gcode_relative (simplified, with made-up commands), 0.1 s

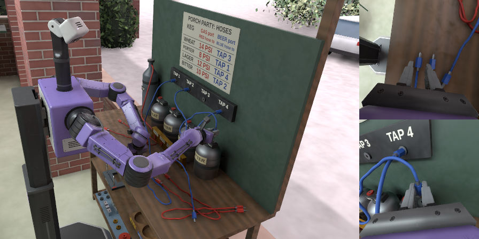R 680 -299 274, 92 33 -22, 34 -94 1, 18. L 361 -49 48, 2 42 -91, 100 -6 0, 31. Base. Camera -166 -1292 984, 48 75 -45, 86 -50 8

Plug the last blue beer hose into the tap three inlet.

T1 G91 G1 X-0.6 Y-0.3 Z-5.6 A0.1 B-0.3 C0.0 S0.0
T2 G91 G1 X-0.4 Y0.9 Z-7.2
